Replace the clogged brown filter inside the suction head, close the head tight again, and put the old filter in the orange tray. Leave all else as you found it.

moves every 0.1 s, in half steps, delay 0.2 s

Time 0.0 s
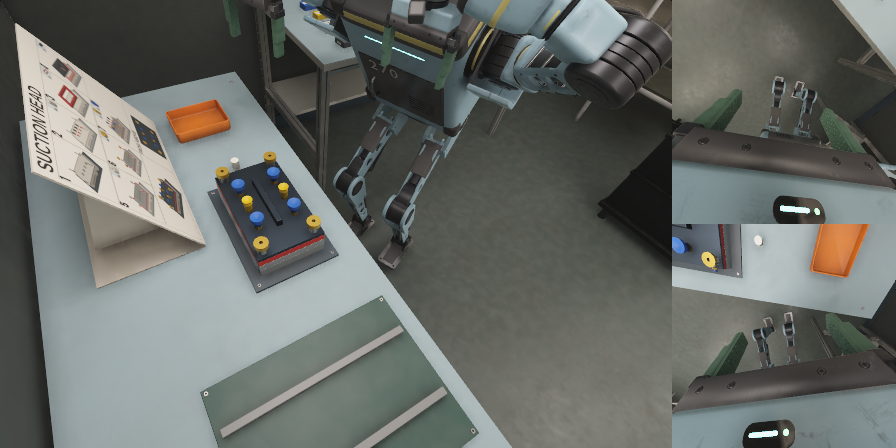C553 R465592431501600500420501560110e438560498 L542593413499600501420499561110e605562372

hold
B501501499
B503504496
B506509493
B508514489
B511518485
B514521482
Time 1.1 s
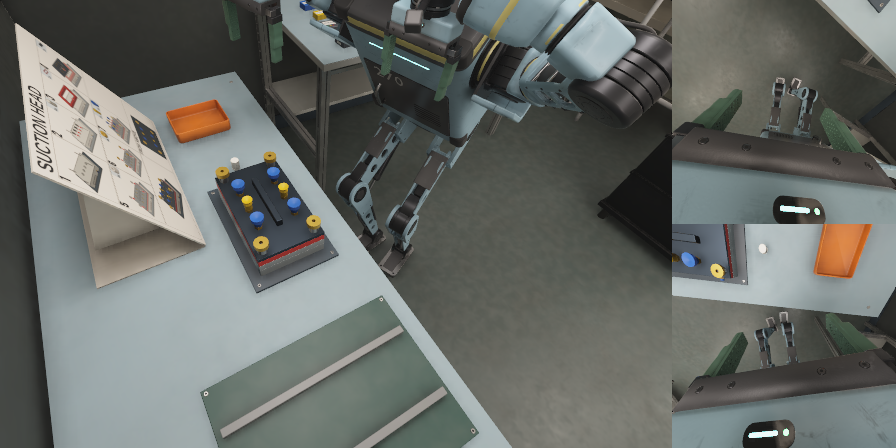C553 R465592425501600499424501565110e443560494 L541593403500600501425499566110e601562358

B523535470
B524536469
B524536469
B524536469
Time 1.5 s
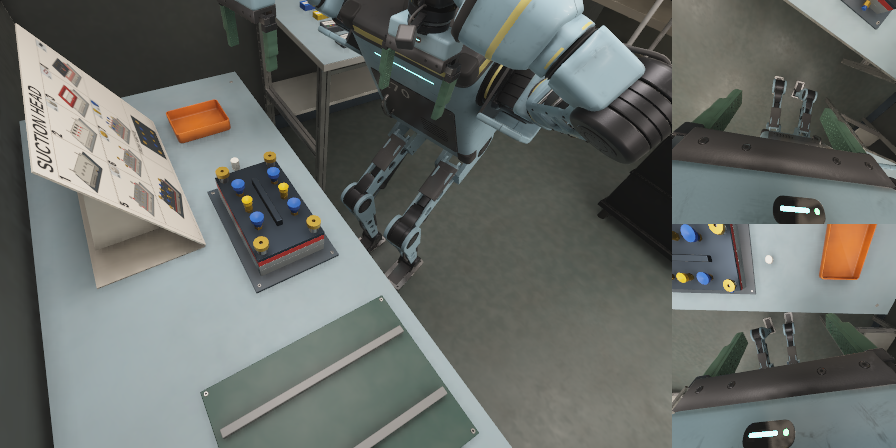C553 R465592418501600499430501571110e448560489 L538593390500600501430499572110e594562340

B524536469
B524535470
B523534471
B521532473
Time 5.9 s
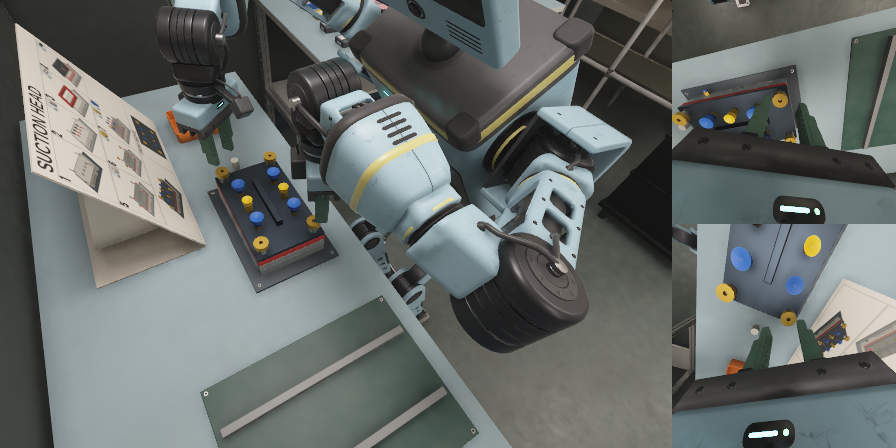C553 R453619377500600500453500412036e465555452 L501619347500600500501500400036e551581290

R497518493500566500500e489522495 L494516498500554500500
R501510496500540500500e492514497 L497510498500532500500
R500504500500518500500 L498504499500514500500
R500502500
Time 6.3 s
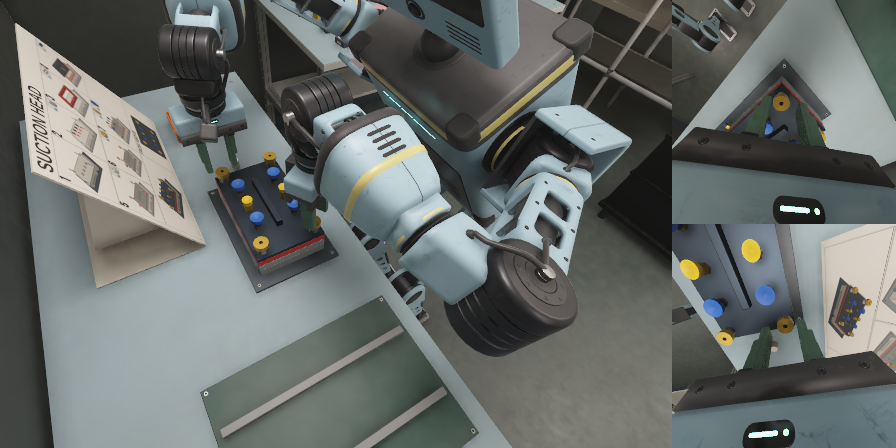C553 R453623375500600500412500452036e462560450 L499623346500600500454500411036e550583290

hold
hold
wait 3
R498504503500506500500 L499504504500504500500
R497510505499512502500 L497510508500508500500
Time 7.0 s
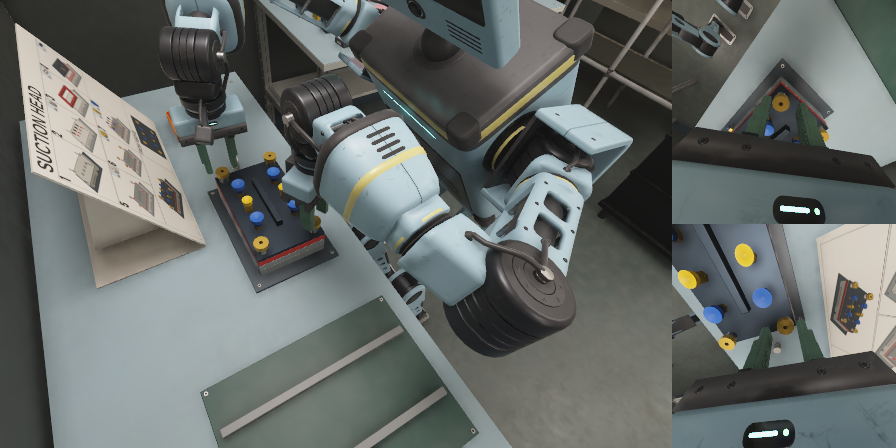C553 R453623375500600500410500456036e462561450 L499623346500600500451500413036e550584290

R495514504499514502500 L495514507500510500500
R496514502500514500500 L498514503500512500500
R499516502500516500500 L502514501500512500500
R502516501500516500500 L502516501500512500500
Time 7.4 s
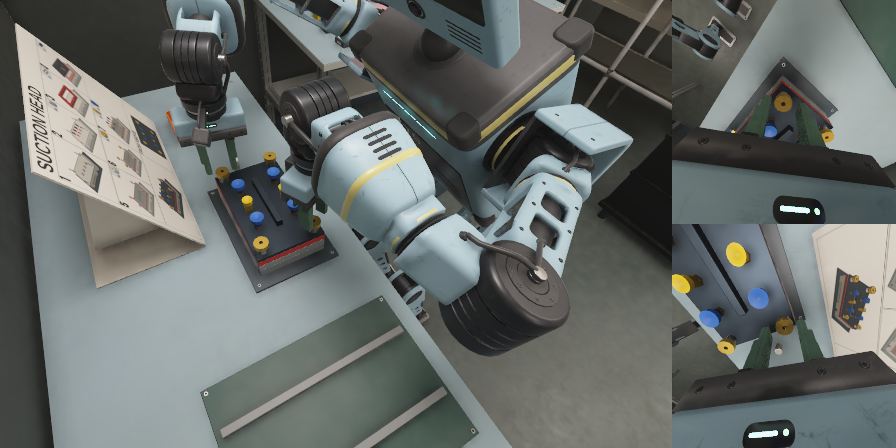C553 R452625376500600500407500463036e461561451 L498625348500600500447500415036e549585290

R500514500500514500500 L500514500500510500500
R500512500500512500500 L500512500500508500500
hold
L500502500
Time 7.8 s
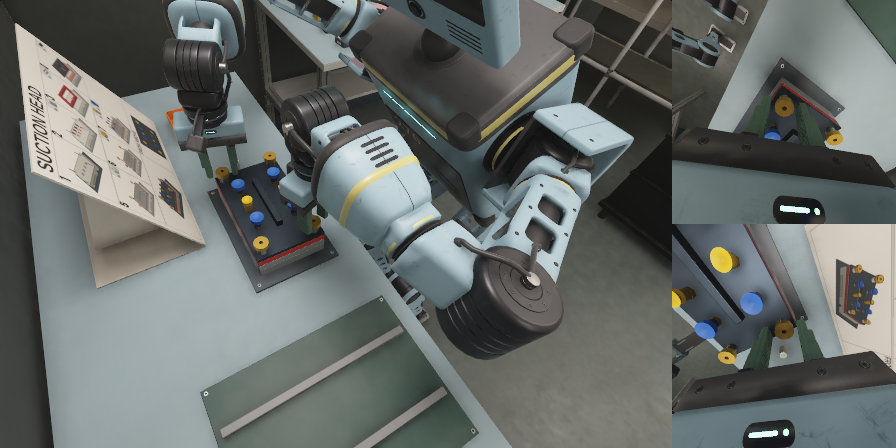C553 R452628376500600500404500474036e461562451 L498628348500600500439500420036e549587290

hold
R498500499500500500495 L500500500500500500495
hold
hold
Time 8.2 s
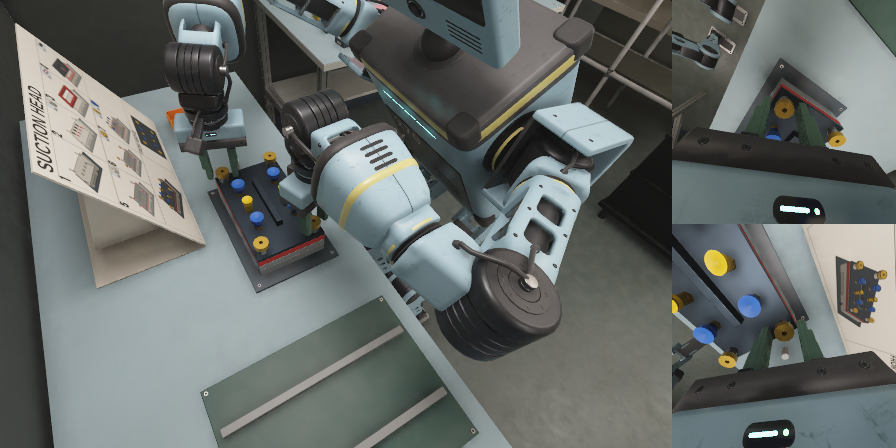C553 R453629376500600500403500476036e461562451 L498629348500600500438500422036e549588290

hold
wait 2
R502500501500480500483 L498500499500480500483
R503500500500456500500 L498500499502456501500
R501500498501428498500 L500498500502428501500e504486501
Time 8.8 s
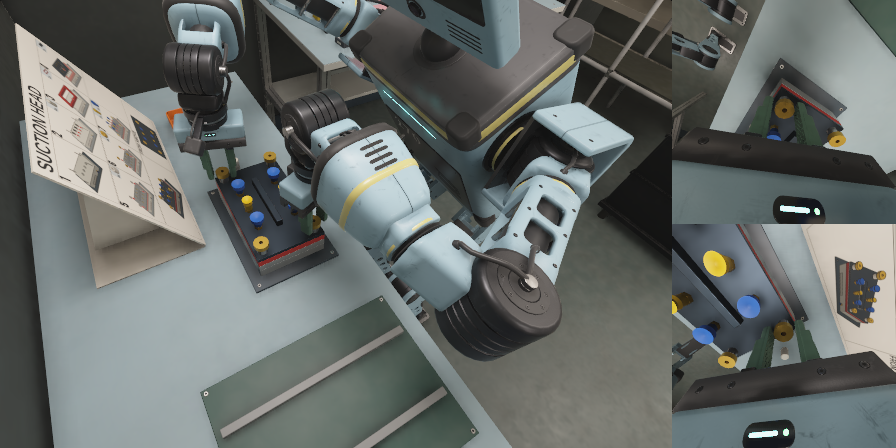C553 R452629376500600500403500476031e461562450 L498629348500600500438500422031e549588290

R501500498501404498500 L500498500500404500500
R501500498501392498500 L500498500500392500500e503482502
R501500498501388498500 L500498500500390500500
R501500498501390498500e492516501 L500498500499390502500e508482503
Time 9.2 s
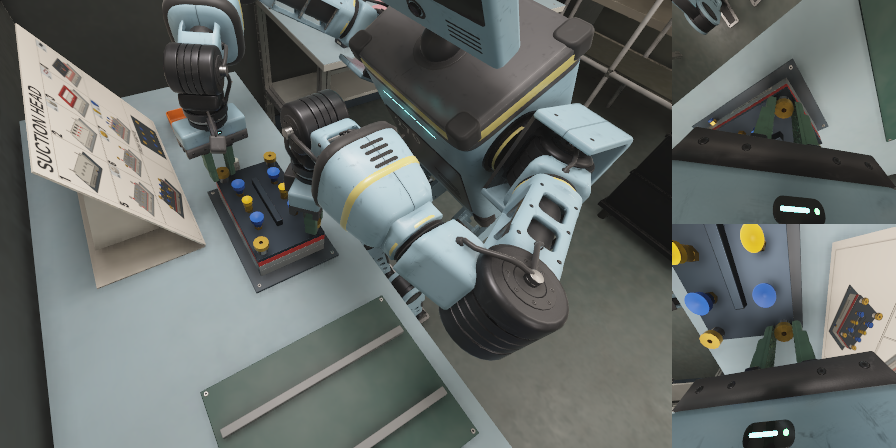C553 R452629376500600500427500432024e459565451 L498629348500600500484500401023e549586290

R501500498501390498504 L500498500499390502505
R501500498501390498500 L500498500499390502500e504476505
R501500498500392500500 L500498500500392500500
R501500498498390499500 L500498500500392500500
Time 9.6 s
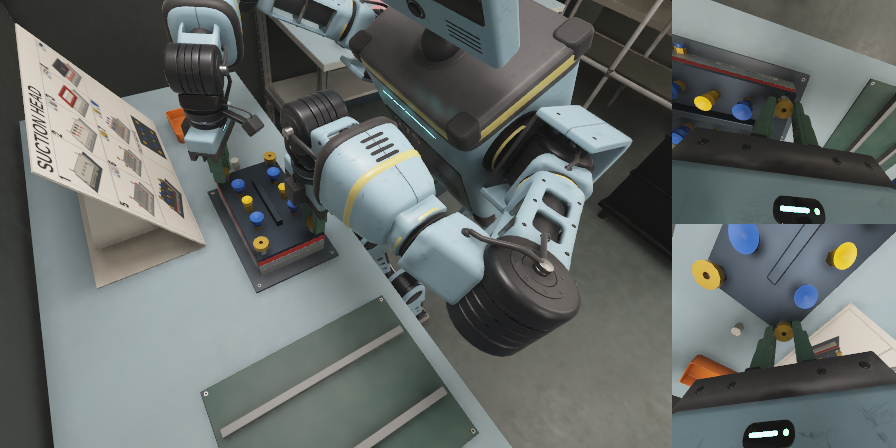C553 R452629376500600500502500400024e457570451 L498629348500600500563500422023e550582290

R501500498500390497500e494514501 L500498500500390500500e505478503
R502500497501390498500 L500498500500390500500
R502500497500390500500 L501498498499390502500
R502500497498390499500 L501498498499390502500e504476508
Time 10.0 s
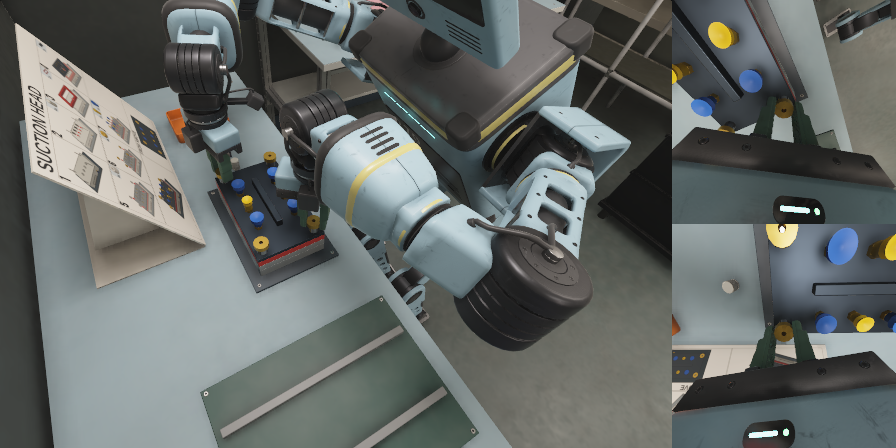C553 R452629376500600500575500434024e456574452 L498629348500600501600500494023e551578291

R503500500500390497500 L501498498498390499500
R503500500500390497500e497512500 L501498498498390499500e504474508
R503500500501390498500 L503498500500392500500
R503500500501392498500 L503498500500392500500e506474509
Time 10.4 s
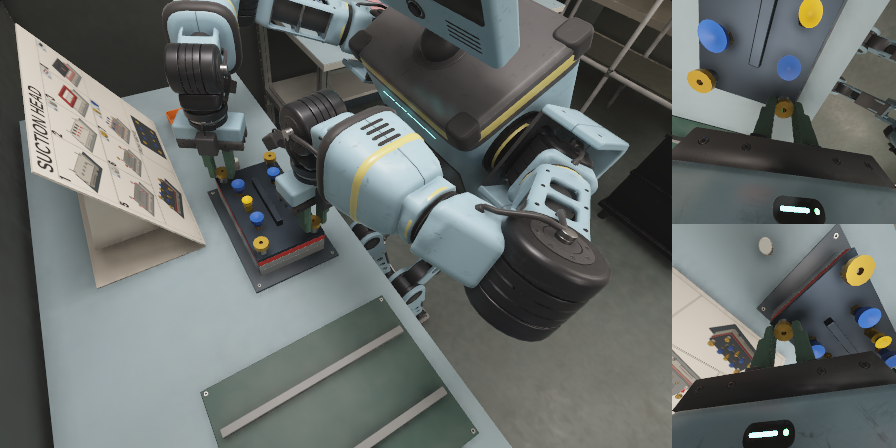C553 R452629376499600500600501501024e454578452 L498629348500600501578500562023e553574292

R503500500501390498500 L503498500498390499500
R501500498501390498500 L502498501498390499500
R501500498501392498500 L502498501498392499500e505474511
R501500498501390498500 L502498501498390499500
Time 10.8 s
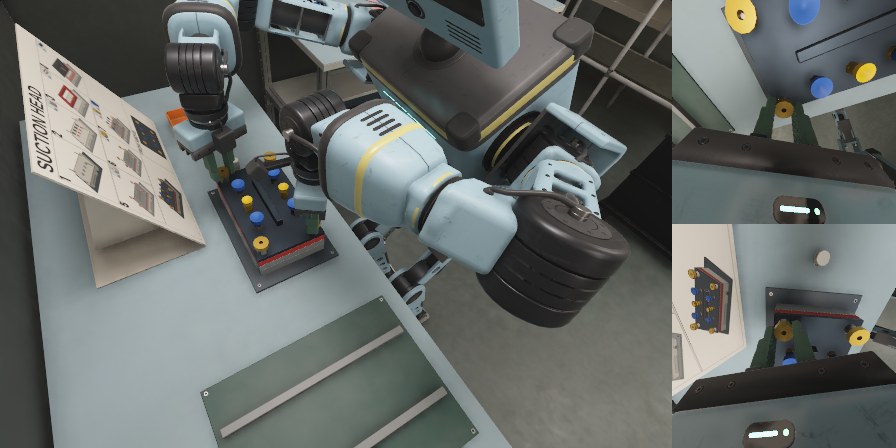C553 R452629376499600500559500581024e453580452 L498629348500600501496499600023e554568293

R502500497501390498500e500506497 L502498501498390499500e507468515
R502500497501390498500 L502498501500392500500
R502500497500390500500 L502498501500392500500e506470516
R502500497500390500500 L502498501498390499500
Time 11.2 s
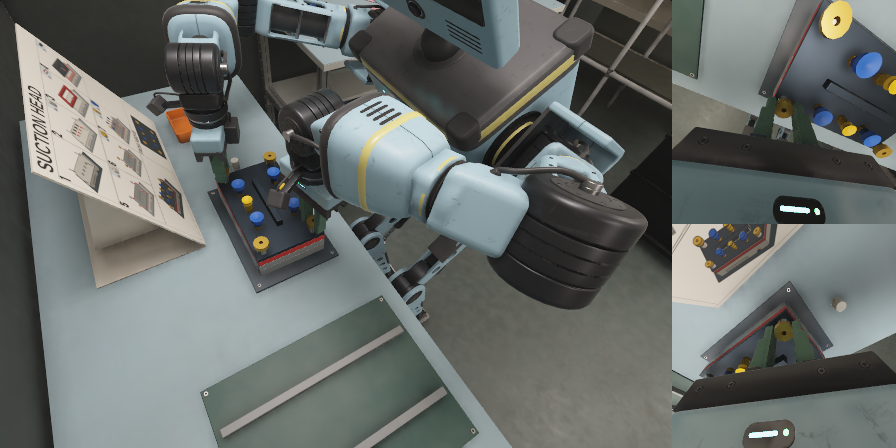C553 R452629376500600500480500598024e453583451 L498629347500600501424500564023e555563296

R502500497500394500500 L502498501498394499500
R502500497500418500500 L502498501500418500500e501492506
R503500495500448500510 L500498503500448500510e496516492
R503500495500490500509 L500500503500490500509e491540479
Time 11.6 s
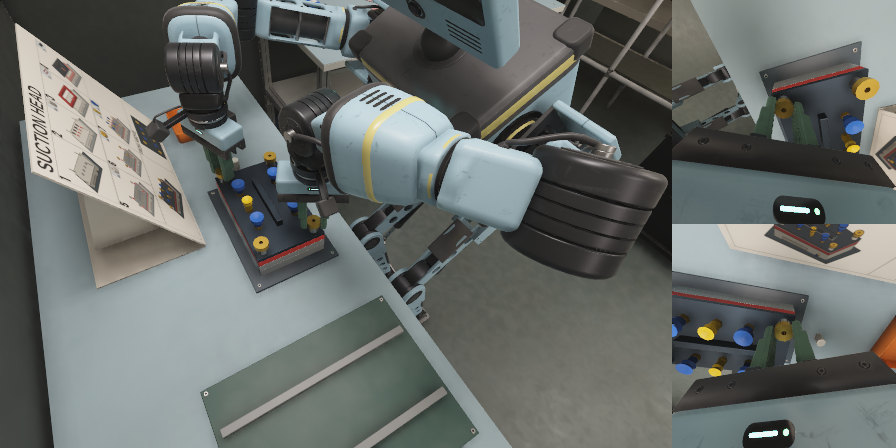C553 R452629376500600500415500552024e452585451 L498629347500600500401500488023e557557299

R500500500500532500500 L500500500500532500500e491540479
R499500502500570500500 L501500498500572500500
R499500502500596500500e502488504 L500500500500598500500
R500500500500608500500 L500502500500608500500
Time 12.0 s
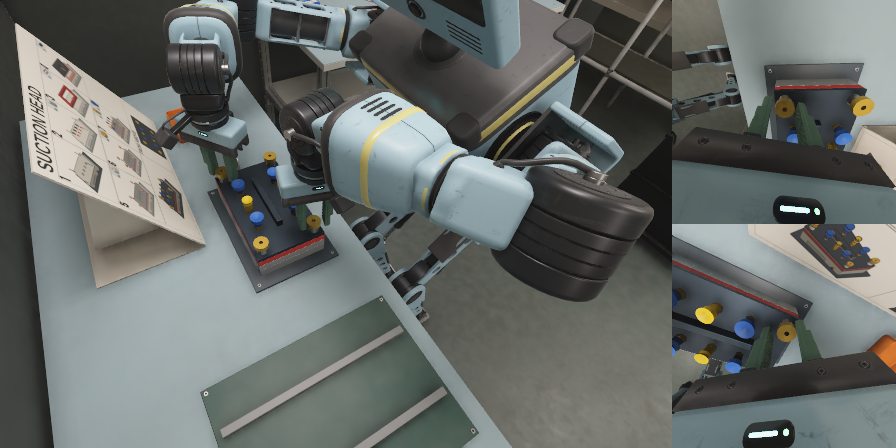C553 R453629376500600500409500542033e452586451 L498629348500600500403500478032e555563296

R500498500500610500500 L500500500500610500500e494524491
R500500500500610500500 L500500500500608500500
R500500500499610502500 L500500500500610500500e495520494
R500500500499610502500 L500502500501610498500
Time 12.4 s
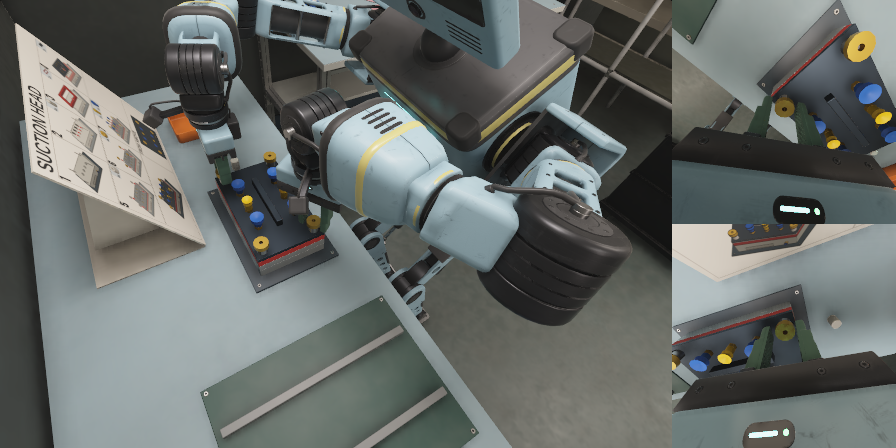C553 R453629376500600501465499594033e453583451 L498629348500600500415500553032e554569293

R500500500500610500500e503486502 L498500499501610498500
R500500500498610499500 L498500499500610500500
R498500499499610502500 L500500500500610500500e494516498
R500500500500610500500 L500500500500610500500
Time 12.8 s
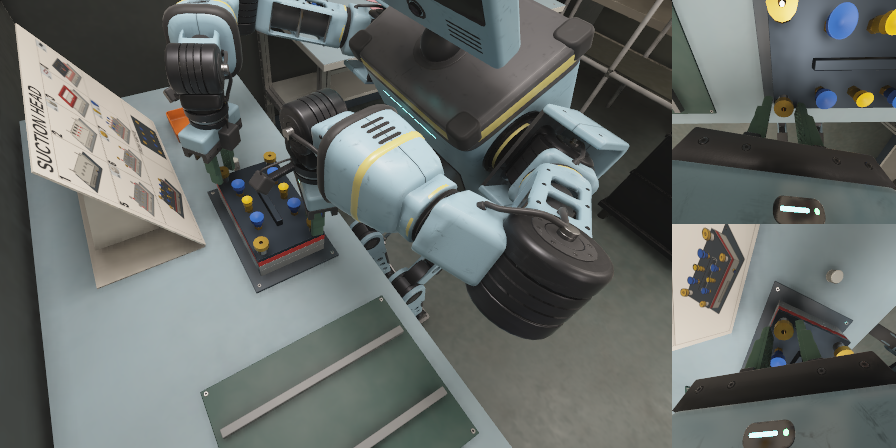C553 R453629376500600501546499589033e453581451 L498629348500600501482499598032e553574292

R500500500500608500500e506482502 L500500500500610500500e497510498
R500500500499606502500 L500502500500608500500e498506499
R500500500499606502500 L500500500500606500500
R500500500500608500500 L500500500500608500500e497514498
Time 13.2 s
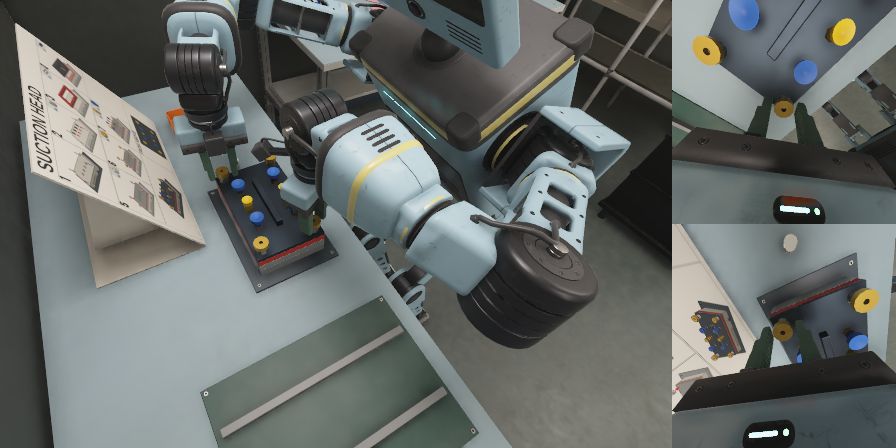C553 R452629376500600500597500526033e454578452 L498629348500600501561500579032e552578291

R500500500500608500500 L500500500500608500500
R500498500500608500500 L500500500500608500500
R500500500500608500500e507480500 L500500500500610500500e494516498
R499500502499610502500 L500500500498610499500
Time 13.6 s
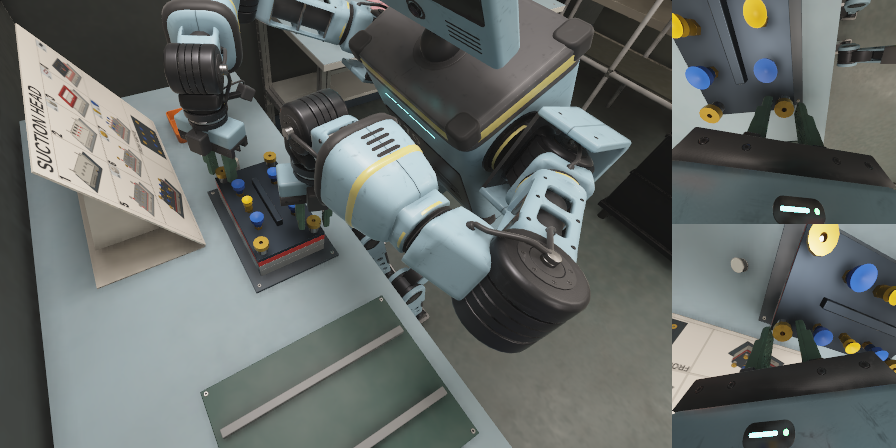C553 R453629376500600500585500447033e455575452 L498629348500600500600500510032e551581290

R499500502499610502500 L500500500500610500500
R499500502500610500500 L500502500501610498500e496516499
R500500500500610500500 L500500500500610500500
R500500500500608500500e512474496 L500498500500608500500
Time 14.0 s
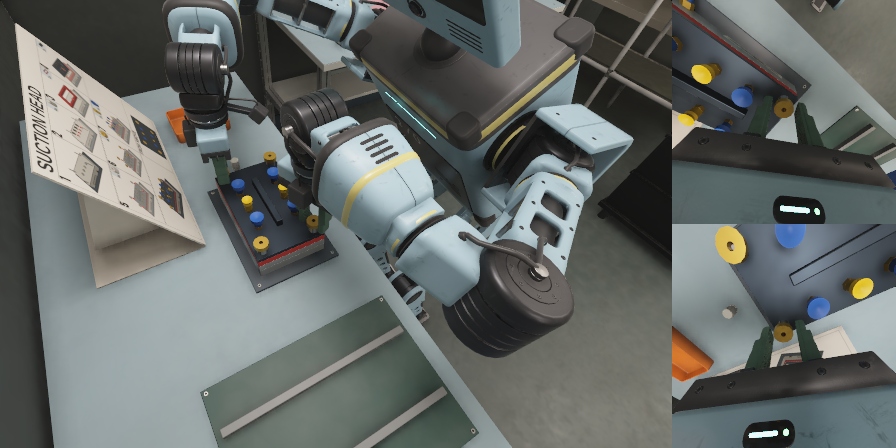C553 R452629376500600500519500402033e457571452 L498629348500600500574500433032e550585290

R500500500500608500500 L500500500500608500500
R500498500500610500500 L500502500500610500500e497512500
R500500500500606500500 L500502500500608500500
R500500500500586500500 L500500500500586500500
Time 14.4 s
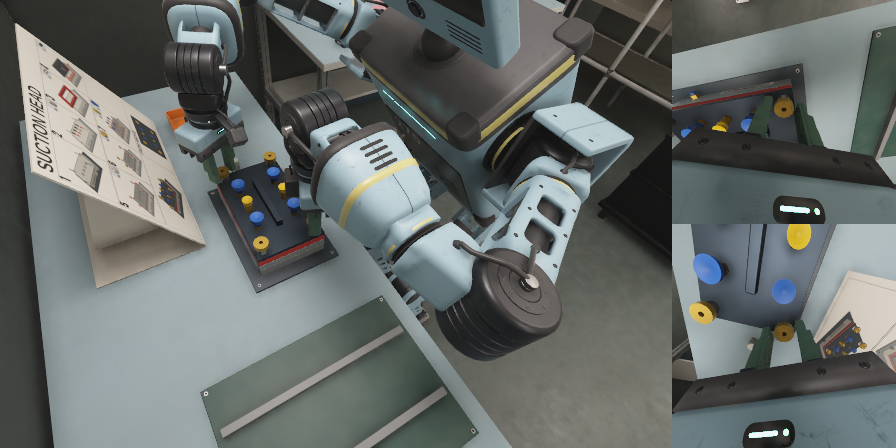C553 R453629376500600500440500420033e459566451 L498629348500600500500500400032e549588290

R500500500500560500500 L500500500501558498500
R500500500500530500500 L500500500500532500500
hold
R500500500
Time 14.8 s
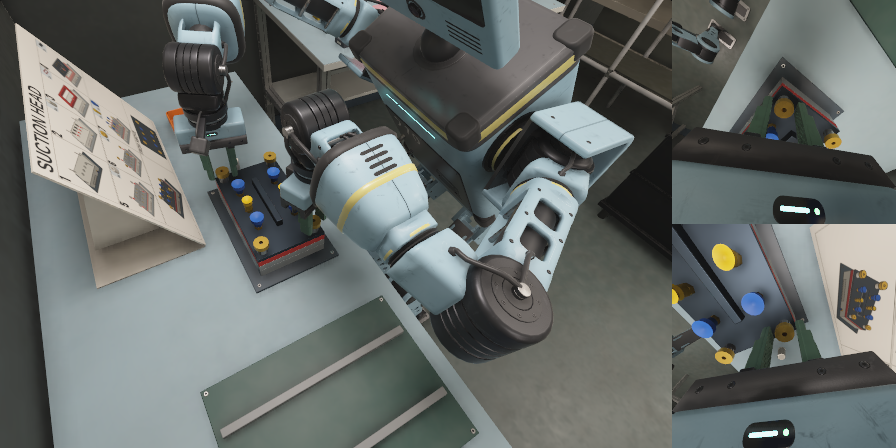C553 R453629376500600500404500472033e461562451 L498629348500600501440500420032e548591290

R500500500500500500500
hold
R500500500500498500487 L500500500500498500487
R499500502500482500500 L500500500500482500500
R499500502500462500500 L500500500500460500500e502486501
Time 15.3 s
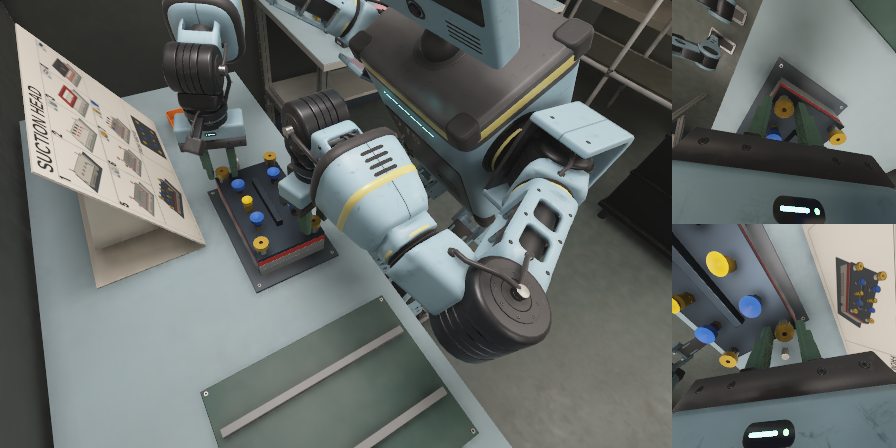C553 R453629376500600500403500476033e461562451 L498629348499600500436500423032e548591290

R500500500500432500500 L500500500500430500500
R501500498500404500500 L500498500500406500500
R501500498500392500494 L500498500500394500493e506484499
R501500498500392500500 L500500500500392500504
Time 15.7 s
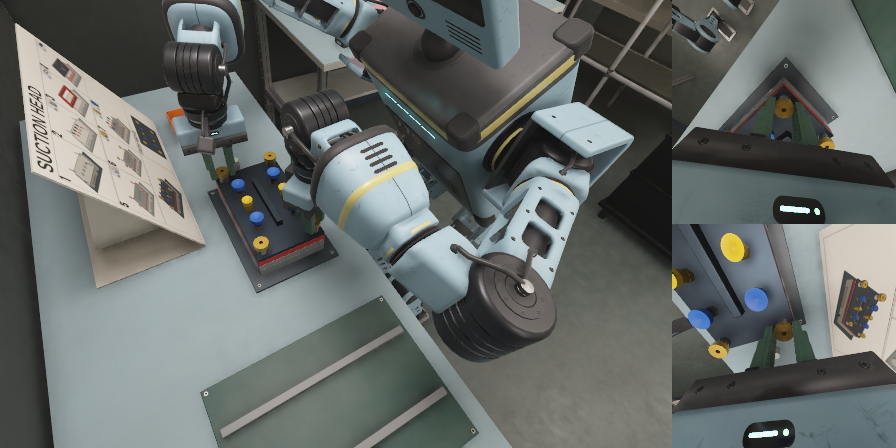C553 R452629376500600500414500449024e460564451 L498629348500600500462500407024e548589290

R501500498501390498500 L500500500500390500500
R501500498501390498500e494516498 L500500500500390500500e504482501
R501500498501390498500 L500500500499390502500
R501500498500390500500 L500500500499390502500
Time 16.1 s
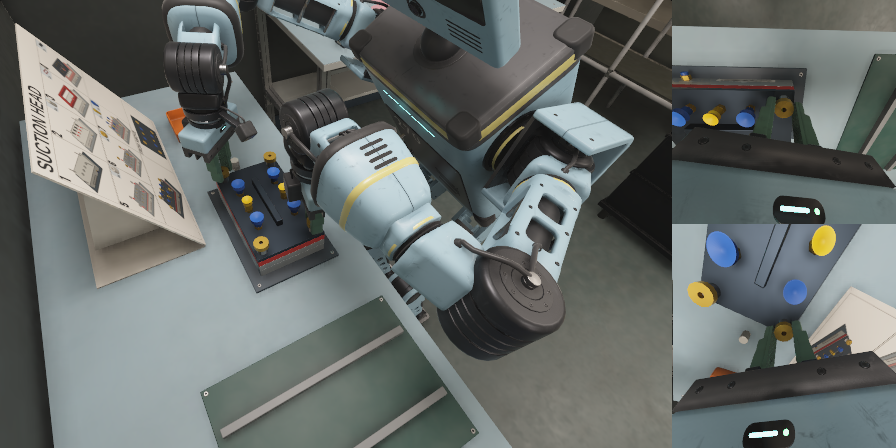C553 R452629376500600500479500402024e457569452 L498629348500600501541500409024e549587290

R501500498501390498500 L500500500500390500500e502482504
R501500498501392498500 L500500500500392500500
R501500498500390500500 L500498500500390500500e505478503
R501500498500390500500e497510498 L500498500500390500500
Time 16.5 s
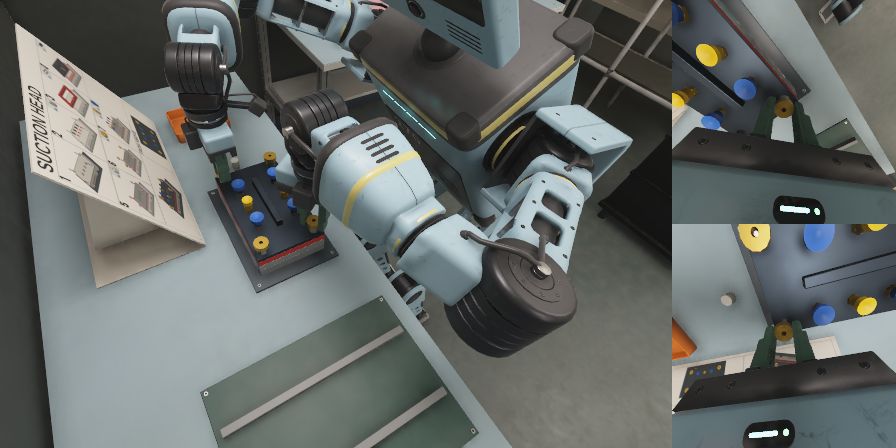C553 R452629376500600500558500419024e456573452 L498629348500600500595500470024e550583290

R501500498501390498500 L500498500500390500500
R501500498501390498500 L500498500500390500500
R501500498501390498500 L500498500500390500500e507476505
R501500498500390500500 L500498500498390499500
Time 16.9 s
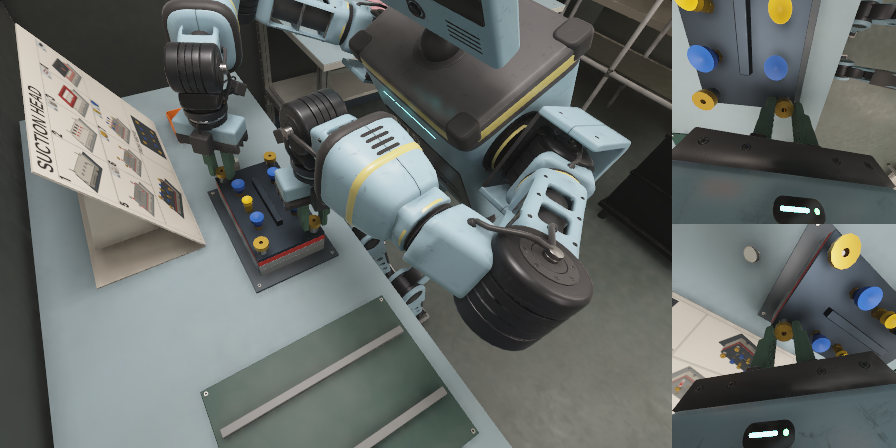C553 R452629376500600500599500488024e455576452 L498629348500600501587500550023e551579291

R502500497500388500500e497510500 L500498500498390499500
R502500497501390498500 L502498501499392502500
R502500497501390498500 L502498501499390502500e509476504
R502500497500390497500 L502498501500390500500
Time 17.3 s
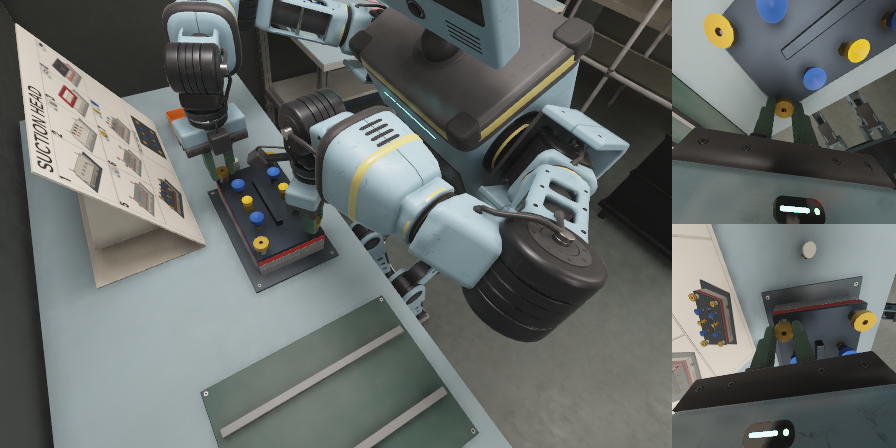C553 R452629376499600500576500566023e454579452 L498629348501600500522499598023e552574292

R502500497500390497500e498510499 L502498501500390500500e506474509
R502500497501392498500 L502498501500392500500
R502500497501390498500 L502498501498392499500e505472511
R502500497501390498500 L502498501498390499500
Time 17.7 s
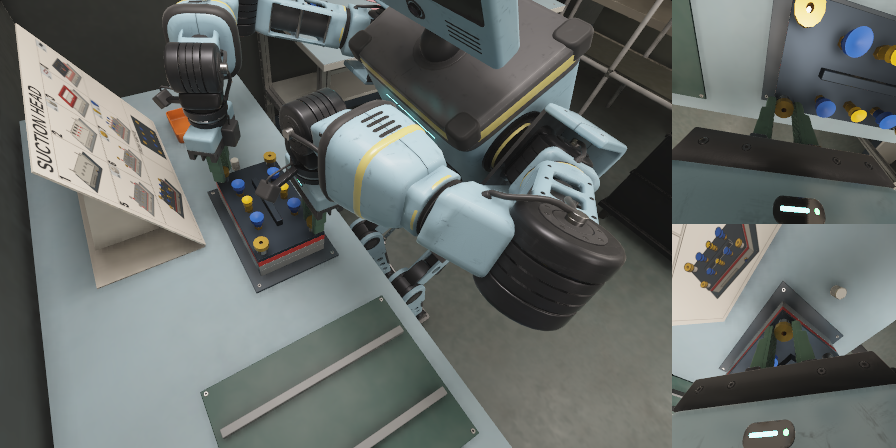C553 R452629376500600500502500600024e453582451 L498629348500600501442500581023e554569293

R502500497501390498500 L502498501500390500500e505472513
R502500497501394498500 L502498501500394500500
R502500497498414499500 L502498501498416499500e499494504
R502500497498442499510 L502498501498444499510
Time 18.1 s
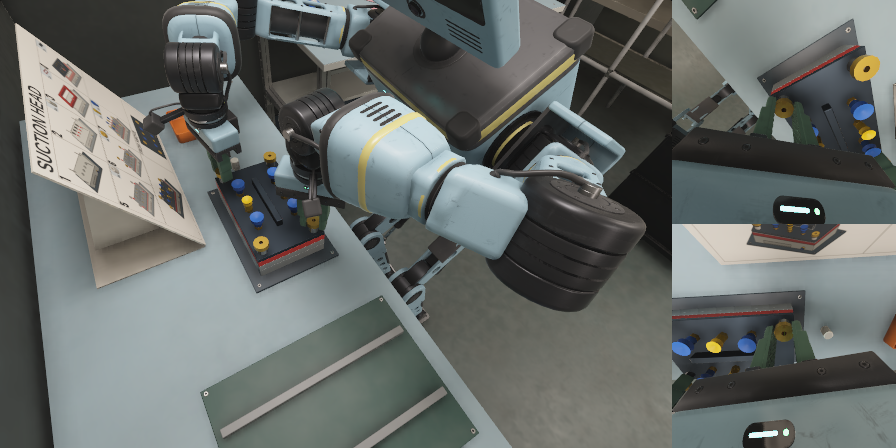C553 R452629376500600501427499569024e453585451 L498629348500600501401500512023e555563295

R502500497500486500509 L502498501500486500509
R502500497500528500500 L500500500500528500500
R502500497498568499500e502490501 L500502497500566500500
R502500497498596499500 L501502498500596500500
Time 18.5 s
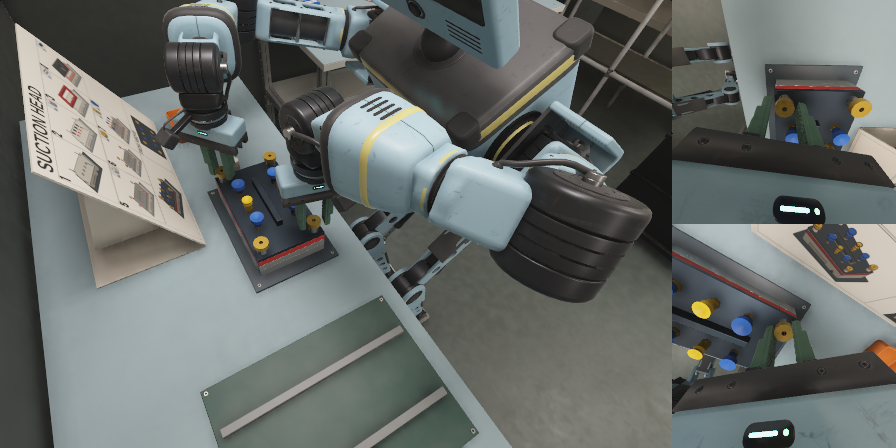C553 R452629376499600500406499533023e452586451 L498628348500600500404500471032e555562296

R502500497500608500500 L500500500500608500500
R500500500500612500500e503486500 L500500500501610498500
R500500500499610502500 L500500500501608498500
R500500500499610502500 L500500500500610500500e495522494
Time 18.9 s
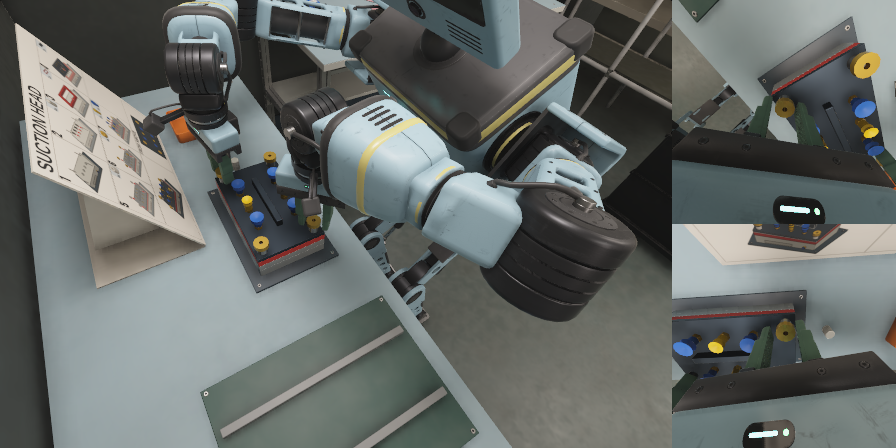C553 R452629376500600500444500583033e453584451 L498629348500600500406500534032e554568294

R500500500500610500500 L500500500500610500500
R499500502500610500500 L500500500500610500500e495522494
R500500500499610502500 L500502500501608498500
R500500500499610502500e505484503 L500500500500610500500e496516495
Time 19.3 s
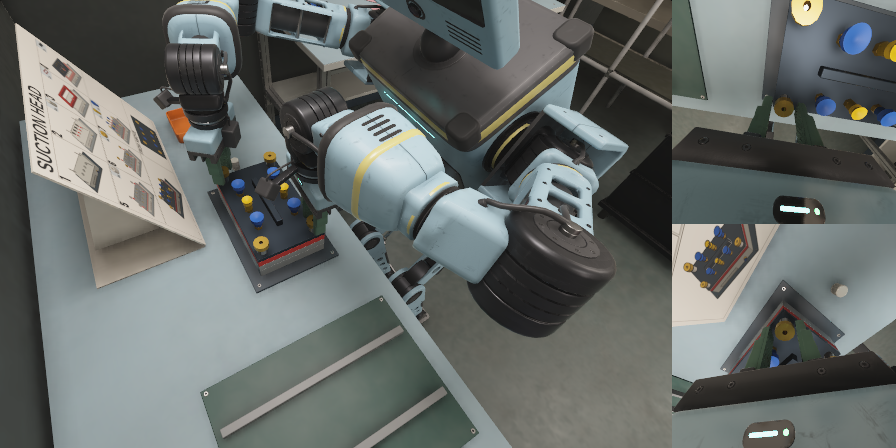C553 R452629376500600501524499597033e453582451 L498628348500600500462500593032e553573292

R500500500498610499500 L500500500500610500500
R500498500500610500500 L500500500500610500500
R500500500499608502500 L498502499501608498500e494518498
R500500500499608502500 L500500497500608500500
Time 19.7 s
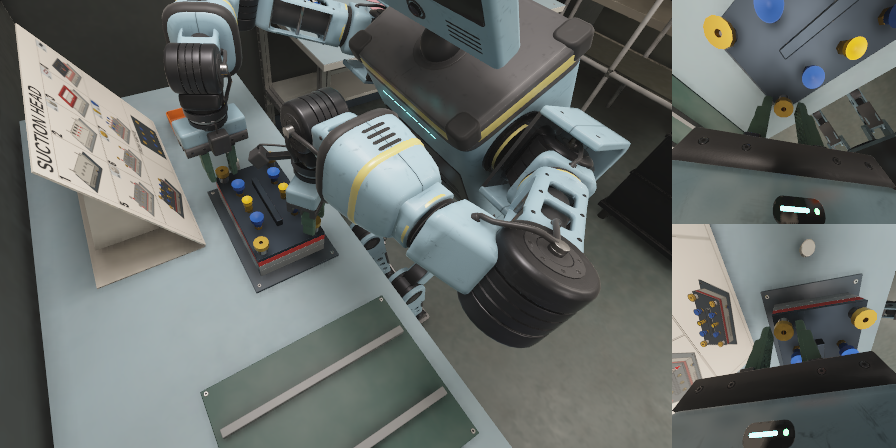C553 R452629376500600500588500547033e454579451 L498628348500600500543500590032e552578291

R499500502500610500500e506480502 L500498500500610500500
R500500500500610500500 L502500501500610500500
R500500500499610502500 L500502500500610500500e496514499
R500500500499608502500 L500502500500608500500
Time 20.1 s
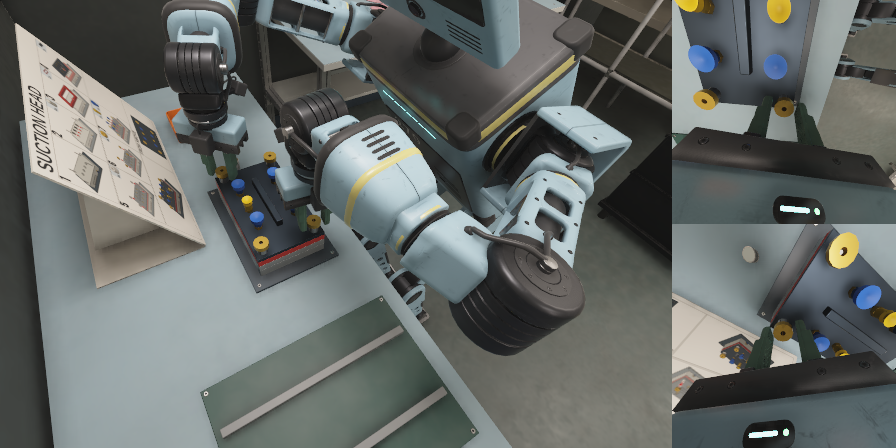C553 R452629376500600500594500467033e455576452 L498628348500600501596500529032e551582290

R500500500500610500500 L500500500500608500500
R500500500500610500500e508480499 L500500500500610500500e494514501
R500500500500608500500 L500500500500610500500
R500498500499610502500 L500500500500610500500
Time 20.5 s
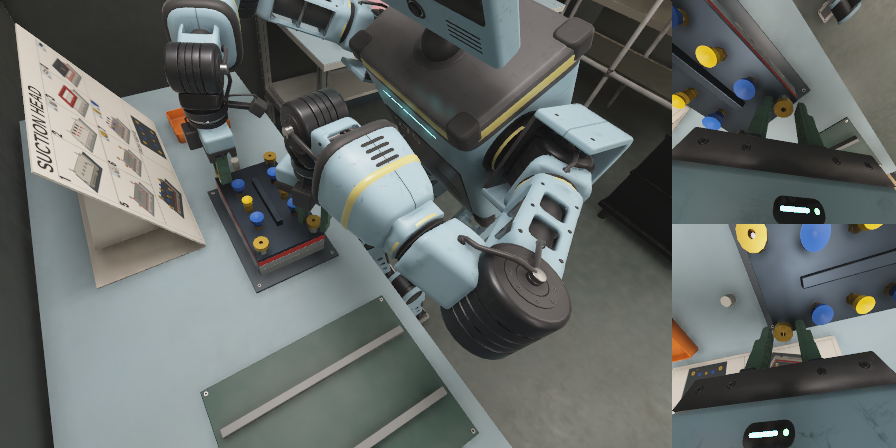C553 R452629376500600500538500408033e456572452 L498629348500600501586500449032e549586290

R499500502499610502500 L500500500500608500500e494510501
R499500502500610500500 L500500500498610499500
R500500500500610500500e512476496 L500500500500610500500
R500500500500606500500 L500502500501606498500
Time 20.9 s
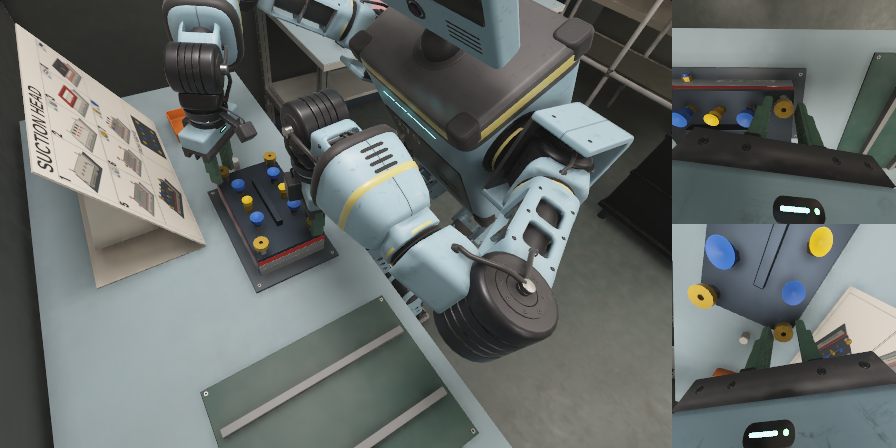C553 R452629376500600500458500409033e458568452 L498629348500600500520500402032e549589290

R500500500500584500500 L500500500501586498500
R500500500500558500500 L499500502500560500500e496504502
R500500500500532500500e506490499 L500500500500530500500
L500498500500510500500
